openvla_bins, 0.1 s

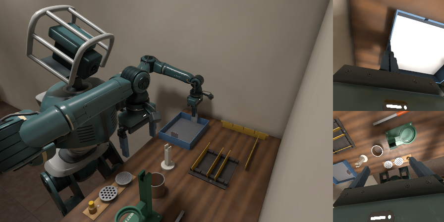R -82 97 684, -1 86 51, -60 41 -69, 110. L 162 20 1301, -2 86 51, -53 42 -73, 2. Base. Camera 741, 1 -86 -51

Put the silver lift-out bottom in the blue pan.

128 128 128 128 128 128 255 128 128 128 128 128 127 55 128 128 128
